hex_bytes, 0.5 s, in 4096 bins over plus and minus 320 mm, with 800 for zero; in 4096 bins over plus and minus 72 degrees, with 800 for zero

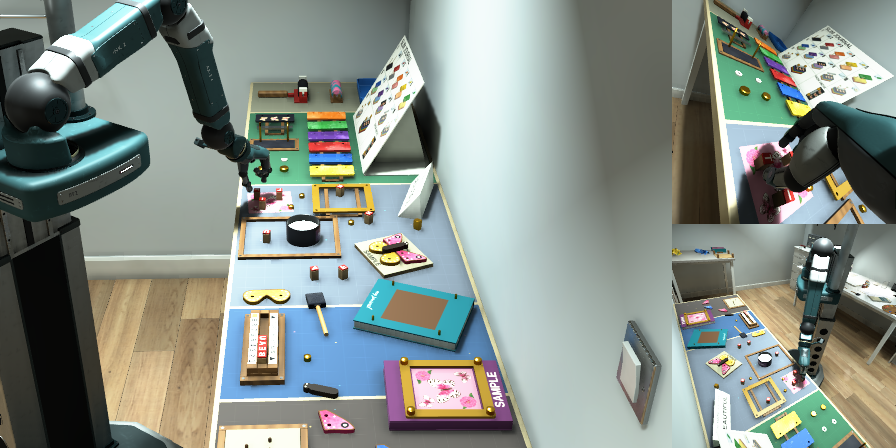R -190 965 1952, 5 99 15, 66 -14 74, 21, tips 15 22 124, 16 72 125, 6 43 74. Base. Camera 1017, 1 48 87, 100 -1 0

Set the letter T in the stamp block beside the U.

7D87F47FE7EDA1FAFEC7B800800800800800800800800800800800800
